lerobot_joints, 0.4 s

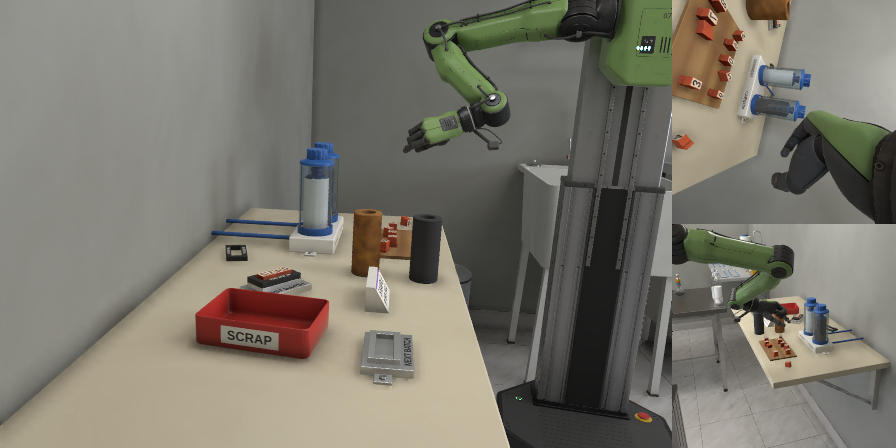R joints -51 78 129 -109 69, 199 -542 205, -51 -69 -51, 79 -61 3, 15, tips 15 26 124, 15 68 126, 6 43 74, -10 40 66. Torso joints 855. Base. Camera 1701 -373 376, -94 -23 -24, -25 97 4
{"j1.pos": -50.9, "j2.pos": 78.1, "j3.pos": 129.0, "j4.pos": -108.5, "j5.pos": 69.0, "grip.pos": 16, "thumb_x.pos": 14.5, "thumb_y.pos": 25.8, "thumb_z.pos": 124.3, "index_x.pos": 15.4, "index_y.pos": 68.3, "index_z.pos": 125.7, "middle_x.pos": 6.2, "middle_y.pos": 43.5, "middle_z.pos": 74.4, "ring_x.pos": -10.2, "ring_y.pos": 40.3, "ring_z.pos": 65.8, "t1.pos": 854.9, "forward.pos": 0.0, "left.pos": 0.0, "turn_left.pos": 0.0}

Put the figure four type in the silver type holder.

{"j1.pos": -50.7, "j2.pos": 78.1, "j3.pos": 129.0, "j4.pos": -108.6, "j5.pos": 68.8, "grip.pos": 15, "thumb_x.pos": 14.7, "thumb_y.pos": 25.0, "thumb_z.pos": 124.4, "index_x.pos": 14.5, "index_y.pos": 67.8, "index_z.pos": 125.5, "middle_x.pos": 6.1, "middle_y.pos": 43.6, "middle_z.pos": 74.6, "ring_x.pos": -10.2, "ring_y.pos": 40.7, "ring_z.pos": 65.5, "t1.pos": 812.0, "forward.pos": 0.0, "left.pos": 0.0, "turn_left.pos": 0.0}
